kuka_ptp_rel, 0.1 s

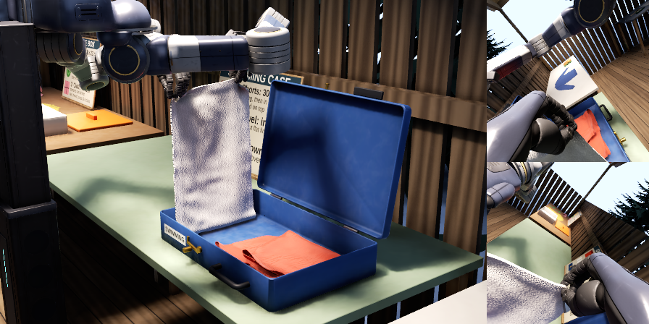R joints 37 93 -84 82 -51 54 134, 514 -5 443, 4 30 -95, 14 94 31, 0, tips 16 47 121, 22 59 126, 4 51 122, -13 51 122, -28 53 109. L joints 48 67 -69 125 100 -67 -16, 299 0 424, -5 -31 -95, -3 95 -31, 0, tips 14 -47 121, 23 -51 125, 4 -52 124, -12 -48 122, -28 -50 109. Torso joints 759. Base. Camera -510 -1455 716, 56 78 -28, 81 -59 -1

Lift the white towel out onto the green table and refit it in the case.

R: PTP_REL {A1 0.39, A2 -0.13, A3 -0.47, A4 -0.01, A5 -0.19, A6 0.40, A7 -0.25}
L: PTP_REL {A1 -1.64, A2 0.50, A3 -1.03, A4 -0.26, A5 -1.84, A6 0.61, A7 1.27}
